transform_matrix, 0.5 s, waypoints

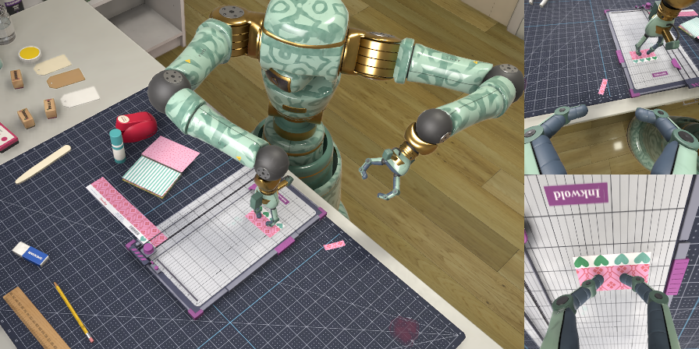R 445 -6 785, 4 -2 -100, 56 83 0, 16, tips 0 -13 96, 0 13 97. L 399 192 889, 46 -54 -71, -77 -64 0, 42, tips 0 27 84, 0 -26 85. Camera 1195 85 1838, -63 -9 -77, -20 98 5
right matrix: -0.826 0.562 0.037 0.445 0.562 0.827 -0.022 -0.006 -0.043 0.003 -0.999 0.785; gripper: 0.016; thumb: 0.000 -0.013 0.096; index: 0.000 0.013 0.097
left matrix: 0.453 -0.765 0.458 0.399 -0.540 -0.644 -0.542 0.192 0.709 -0.002 -0.705 0.889; gripper: 0.042; thumb: 0.000 0.027 0.084; index: 0.000 -0.026 0.085

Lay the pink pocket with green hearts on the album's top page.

right matrix: -0.821 0.571 0.000 0.411 0.571 0.821 0.005 0.029 0.003 0.004 -1.000 0.784; gripper: 0.017; thumb: 0.000 -0.014 0.097; index: 0.000 0.014 0.097
